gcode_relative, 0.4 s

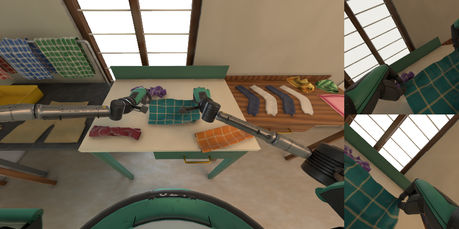R 560 -127 960, 51 -5 -86, 86 7 50, 0, tips 12 41 124, 19 51 125, 6 45 63, -10 43 56, -22 41 51. L 556 123 958, 44 -29 -85, -85 15 -50, 0, tips 15 -41 124, 16 -56 125, 7 -45 63, -10 -43 56, -22 -42 51. Base. Head 0 48. Camera 96 0 1393, 64 0 -77, 0 -100 0

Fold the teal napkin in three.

T1 G91 G1 X9.4 Y0.0 Z6.1
T2 G91 G1 X9.4 Y0.1 Z5.2
